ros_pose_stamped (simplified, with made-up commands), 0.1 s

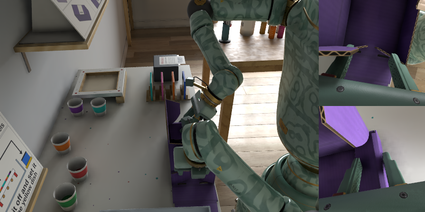R 467 -37 852, 63 9 -77, 2 -100 -10, 36. L 457 158 862, 0 -39 -92, -100 0 0, 60. Base. Camera 537 652 1456, 1 -80 -60, -100 2 -4
right_pose: {position: {x: 0.4673, y: -0.0370, z: 0.8518}, orientation: {x: -0.940, y: 0.004, z: -0.337, w: 0.049}}
right_gripper: {position: 0.0364}
left_pose: {position: {x: 0.4572, y: 0.1584, z: 0.8615}, orientation: {x: 0.691, y: -0.694, z: 0.142, w: 0.140}}
left_gripper: {position: 0.0604}
base: {forward: 0.0000, left: 0.0000, turn_left: 0.000}

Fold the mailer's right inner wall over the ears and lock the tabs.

right_pose: {position: {x: 0.4868, y: -0.0359, z: 0.8424}, orientation: {x: -0.919, y: -0.003, z: -0.393, w: 0.023}}
right_gripper: {position: 0.0360}
left_pose: {position: {x: 0.4564, y: 0.1592, z: 0.8506}, orientation: {x: 0.693, y: -0.696, z: 0.134, w: 0.136}}
left_gripper: {position: 0.0615}
